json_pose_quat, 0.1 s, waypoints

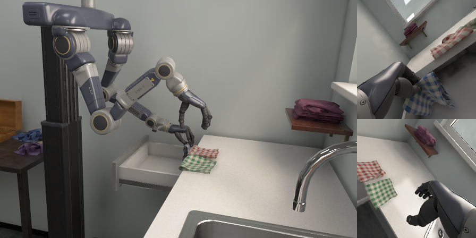R 536 -151 1127, 0 0 -100, 91 42 0, 65, tips 15 7 124, 21 87 126, 4 86 125, -12 87 122, -28 89 109. L 441 284 894, 58 -1 -82, -82 1 -58, 0, tips 14 -37 125, 22 -51 126, 2 -50 126, -13 -47 122, -28 -49 109. Base. Camera 749 -1254 1442, -23 94 -25, 97 25 5
{"right": {"position": [0.536, -0.151, 1.127], "rotation": [0.001, -0.536, -0.844, -0.001], "gripper": 0.065, "thumb": [0.015, 0.007, 0.124], "index": [0.021, 0.087, 0.126], "middle": [0.004, 0.086, 0.125], "ring": [-0.012, 0.087, 0.122], "little": [-0.028, 0.089, 0.109]}, "left": {"position": [0.441, 0.284, 0.894], "rotation": [0.212, -0.672, 0.677, -0.215], "gripper": 0.000, "thumb": [0.014, -0.037, 0.125], "index": [0.022, -0.051, 0.126], "middle": [0.002, -0.050, 0.126], "ring": [-0.013, -0.047, 0.122], "little": [-0.028, -0.049, 0.109]}, "base": [0.000, 0.000, 0.000]}

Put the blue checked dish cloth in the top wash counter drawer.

{"right": {"position": [0.535, -0.151, 1.126], "rotation": [0.002, -0.541, -0.841, -0.002], "middle": [0.004, 0.087, 0.125], "ring": [-0.012, 0.086, 0.122]}, "left": {"position": [0.433, 0.283, 0.881], "rotation": [0.199, -0.677, 0.678, -0.203], "thumb": [0.021, -0.080, 0.102], "index": [0.018, -0.025, 0.113], "middle": [0.005, -0.038, 0.119], "ring": [-0.012, -0.048, 0.121]}, "base": [0.000, -0.001, 0.000]}
